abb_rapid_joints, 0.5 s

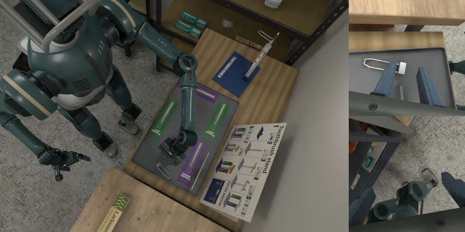R joints -53 18 15 123 -142 59 21, 165 -310 756, 26 19 -94, -45 -84 -30, 110. L joints 72 12 -88 65 -73 63 128, 497 -61 934, -18 -54 -82, -98 12 14, 35. Torso joints 476. Base. Camera 596 -206 2002, -16 31 -94, 78 62 7
T_ROB_R: MoveAbsJ [-52.6,18.1,15.1,122.6,-142.1,58.5,21.2], vmax, fine, tool0;
T_ROB_R: g_MoveTo 110.0;
T_ROB_L: MoveAbsJ [71.9,12.5,-87.8,64.6,-73.2,63.4,128.1], vmax, fine, tool0;
T_ROB_L: g_MoveTo 34.5;
Set_torso [476.3];
Set_base [0.0,0.0,0.0];

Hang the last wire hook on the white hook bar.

T_ROB_L: MoveAbsJ [68.0,9.8,-88.8,58.8,-73.9,61.4,123.9], vmax, fine, tool0;
T_ROB_L: g_MoveTo 24.5;
